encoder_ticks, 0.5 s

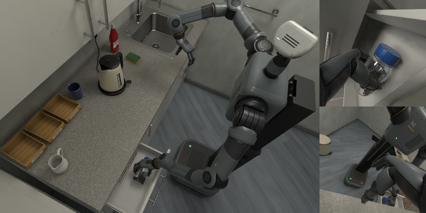R joints 91 67 -96 89 -48 100 47, 451 -187 1154, 0 0 -100, -98 21 0, 94, tips 17 -8 123, 29 102 125, 6 102 125, -18 102 121. L joints -3 43 -51 66 -38 -33 84, 403 401 664, -1 41 -91, -100 1 1, 66, tips 16 -7 125, 28 -92 126, 6 -88 125, -16 -89 121. Torso joints 787. Camera 301 746 1950, 14 -55 -82, -90 -41 12
3080,2815,952,3058,1496,3180,2578,94,17,-8,123,29,102,125,6,102,125,-18,102,121,2017,2535,1466,2800,1615,1671,2999,66,16,-7,125,28,-92,126,6,-88,125,-16,-89,121,787

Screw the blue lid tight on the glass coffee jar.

3080,2814,951,3057,1497,3180,2578,94,17,-9,123,29,102,125,6,103,124,-18,102,121,2023,2523,1467,2775,1597,1682,3012,52,19,-41,121,31,-76,127,4,-75,123,-17,-85,121,787
